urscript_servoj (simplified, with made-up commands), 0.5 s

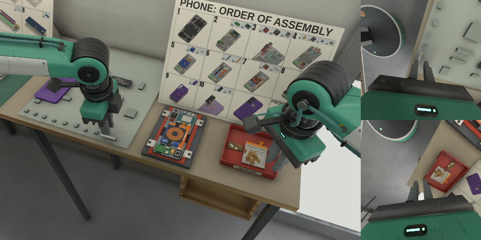R joints 127 82 -112 129 -77 98 -66, 401 -393 110, 0 0 -100, 92 39 0, 13. L joints 104 18 -102 101 102 -80 -17, 525 -7 44, 0 0 -100, 99 -15 0, 15. Torso joints 528. Camera 97 -178 594, 64 -2 -77, 2 -100 5
right: servoj([2.2205, 1.4355, -1.9583, 2.2504, -1.3474, 1.7171, -1.1588])
right: rq_move(224)
left: servoj([1.8167, 0.3069, -1.7794, 1.7676, 1.7754, -1.3968, -0.3042])
left: rq_move(221)
set_torso([0.528])

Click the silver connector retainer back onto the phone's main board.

left: servoj([1.7922, 0.3483, -1.7848, 1.7994, 1.7437, -1.3973, -0.4573])
